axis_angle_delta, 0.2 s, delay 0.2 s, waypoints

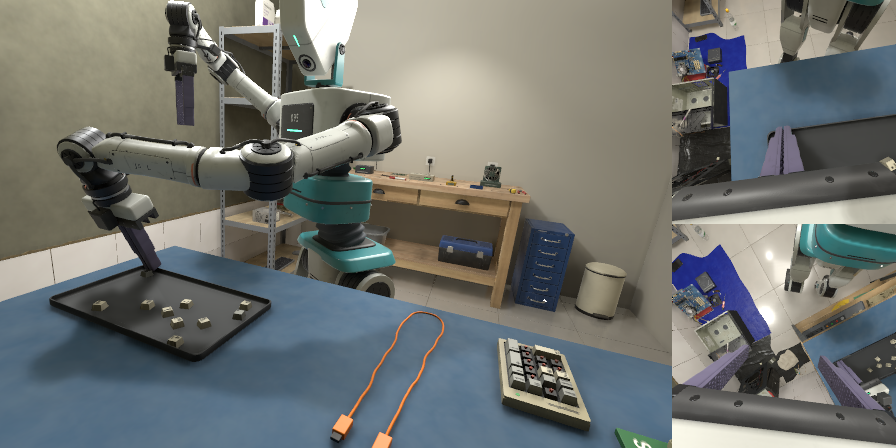R 395 -180 325, 0 0 -100, 0 100 0, 128. L 507 102 28, -34 -25 -91, -60 80 0, 2. Camera 536 881 316, -51 -83 -25, -86 51 8

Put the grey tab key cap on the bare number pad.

right position: 0.1 0.1 -0.1
left position: 0.4 0.3 1.2; rotation: 0.62 -0.42 0.66 8.9; gripper: 2.6
